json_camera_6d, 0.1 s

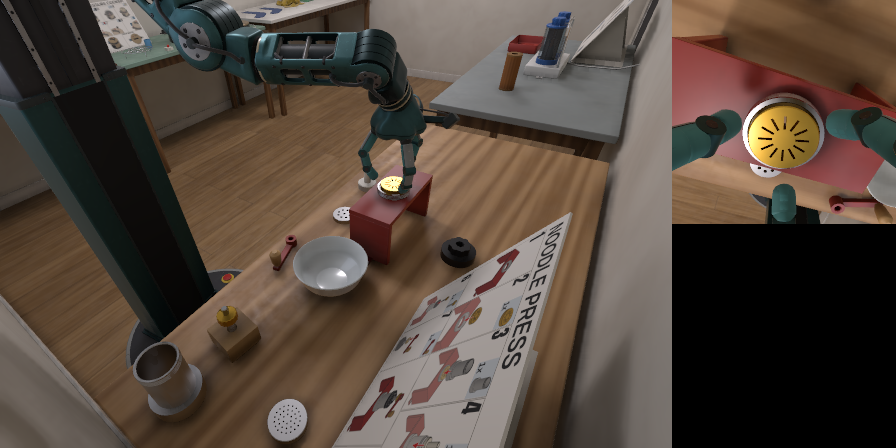R 118 -98 702, 6 77 64, -72 47 -51, 67, tips 0 -42 152, 36 21 152, -36 21 152. Base. Camera 526, -5 -77 -64
{"arm": {"position": [0.118, -0.098, 0.702], "rotation": [0.692, 0.428, -0.581, -0.720, 0.472, -0.509], "gripper": 0.067, "thumb": [0.000, -0.042, 0.152], "index": [0.036, 0.021, 0.152], "middle": [-0.036, 0.021, 0.152]}, "base": [0.000, 0.000, 0.000]}

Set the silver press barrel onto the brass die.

{"arm": {"position": [0.102, -0.101, 0.680], "rotation": [0.658, 0.386, -0.646, -0.739, 0.495, -0.457], "gripper": 0.072, "thumb": [0.000, -0.044, 0.152], "index": [0.039, 0.023, 0.152], "middle": [-0.038, 0.022, 0.152]}, "base": [0.000, 0.000, 0.000]}
